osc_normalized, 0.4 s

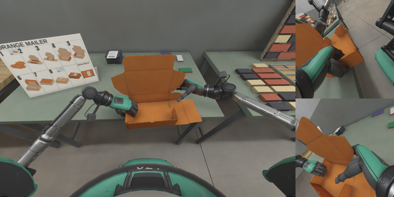R 452 -139 957, -22 92 -34, 98 20 -8, 96, tips 15 -12 123, 21 106 124, 4 107 125, -12 107 121, -29 104 102. L 361 98 871, 0 -13 -99, -11 99 -13, 22, tips 16 -31 123, 21 -67 125, 4 -68 125, -12 -75 121, -27 -67 109. Base. Head 0 48. Camera 111 0 1339, 61 0 -79, 0 -100 0

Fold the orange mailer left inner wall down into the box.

[0.000, 0.000, 0.000, 0.000, 0.000, 0.000, -1.00, 0.000, 0.000, 0.000, 0.000, 0.000, 0.000, 0.000, 0.000, 0.000, 0.000, 0.000, 0.000, 0.000, 0.000, 0.000, -0.004, 0.030, 0.007, 0.000, 0.007, 0.000, 0.88, 0.006, -0.044, -0.015, -0.005, 0.028, -0.007, 0.000, 0.015, -0.002, 0.000, 0.014, 0.000, 0.000, 0.016, 0.000, 0.000, 0.000, 0.000, 0.000, 0.000]
